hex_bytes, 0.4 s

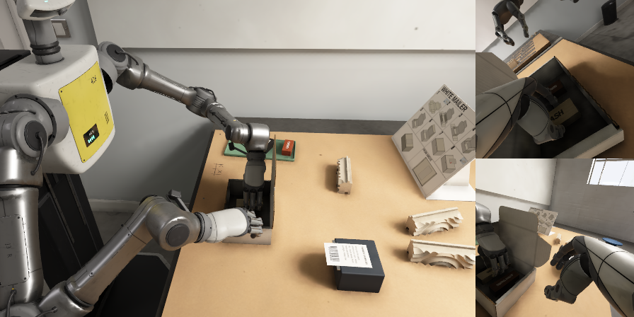R -9 633 610, 19 85 49, 96 -27 11, 43, tips 14 22 134, 25 80 136, 7 80 135, -11 81 131. L 27 775 867, 0 100 0, 7 0 100, 33, tips 14 -25 134, 25 -74 135, 7 -74 135, -11 -74 132. Base. Camera 805, -1 56 83, 100 2 0

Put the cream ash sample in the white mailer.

800800800800800800967800800800800800800800800800800800800808812803800800800CCF7F28BE83580B7A08248047C78127FF7E7803800800800
